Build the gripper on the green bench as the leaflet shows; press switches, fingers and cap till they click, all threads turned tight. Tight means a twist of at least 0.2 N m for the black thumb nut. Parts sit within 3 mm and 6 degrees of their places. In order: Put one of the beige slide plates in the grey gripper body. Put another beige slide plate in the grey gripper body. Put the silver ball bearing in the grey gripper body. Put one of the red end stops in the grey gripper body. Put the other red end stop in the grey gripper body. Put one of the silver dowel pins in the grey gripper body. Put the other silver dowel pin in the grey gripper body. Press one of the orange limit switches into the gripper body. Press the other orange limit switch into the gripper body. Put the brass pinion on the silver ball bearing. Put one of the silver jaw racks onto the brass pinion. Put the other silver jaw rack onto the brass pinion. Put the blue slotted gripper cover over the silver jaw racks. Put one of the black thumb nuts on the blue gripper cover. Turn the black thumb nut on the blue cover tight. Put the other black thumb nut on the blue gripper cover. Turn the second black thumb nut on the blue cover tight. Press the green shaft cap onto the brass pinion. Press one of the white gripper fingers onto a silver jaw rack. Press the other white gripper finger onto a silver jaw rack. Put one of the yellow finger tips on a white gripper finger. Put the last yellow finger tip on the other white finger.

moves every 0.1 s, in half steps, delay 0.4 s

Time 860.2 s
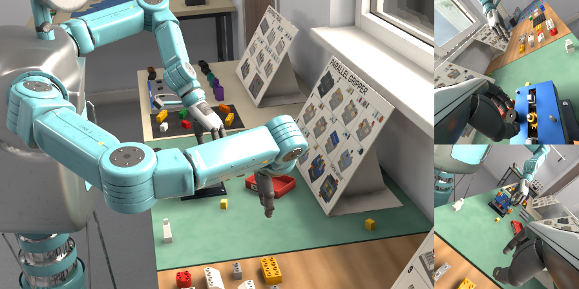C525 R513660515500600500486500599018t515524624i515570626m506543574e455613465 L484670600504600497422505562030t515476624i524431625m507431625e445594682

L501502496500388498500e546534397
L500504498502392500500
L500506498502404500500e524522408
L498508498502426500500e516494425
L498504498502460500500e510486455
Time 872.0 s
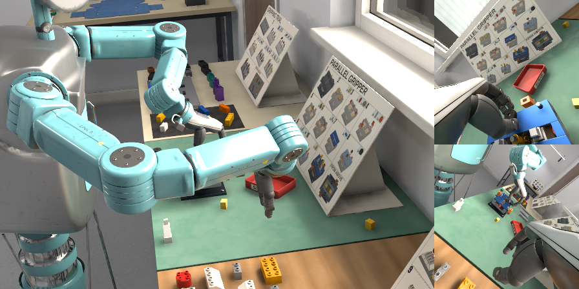C525 R513660515500600500486500599018t515524624i515570626m506543574e455613465 L484671600505600502404505472018t516470624i523437625m506436625e455607663

L499500504498590500500t499483495
L500500502498560500500
L500500502498540502500
L500500502500534502500e504452482
L500502502500534502500
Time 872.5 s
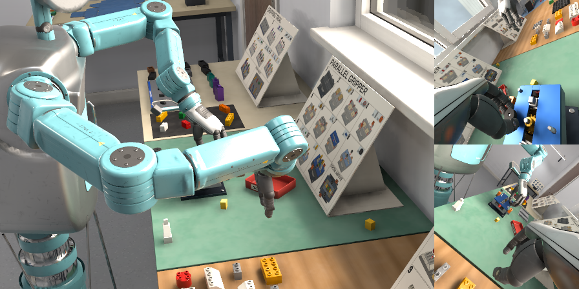C525 R513660515500600500486500599018t515524624i515570626m506543574e455613465 L484671600504600498423505564018t517469624i523437625m506436625e445596682

L494504497499536504500
Re500502500 L504502501500530500500e515424433
L508500503502522498500
L504500503502520498500e496544532
L502500502500522502500
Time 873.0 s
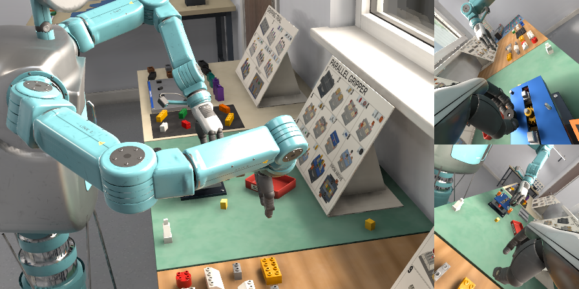C525 R513660515500600500486500599018t515524624i515570626m506543574e455613465 L483672600502600495450505587017t514469624i523438625m506436625e447582675

L502500500500522502500
L502500502500520500500
L502500502500520500500
L502500500500520500500e496546514
L502500500500520500500t498483494i499508498
